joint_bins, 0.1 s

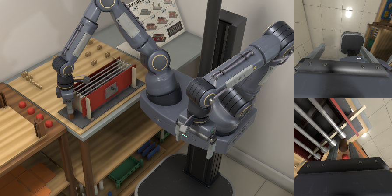R joints 28 24 0 106 -26 44 -155, 394 -406 80, 0 0 -100, 58 82 0, 33. L joints -11 6 -1 103 -20 76 17, 386 222 276, 0 0 -100, 0 -100 0, 110. Torso joints 528. Base. Camera 1134 625 1178, -59 -48 -64, -64 77 2

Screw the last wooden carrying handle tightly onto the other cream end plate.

128 128 128 128 128 128 128 78 128 128 128 128 128 128 128 255 128 128 128 128
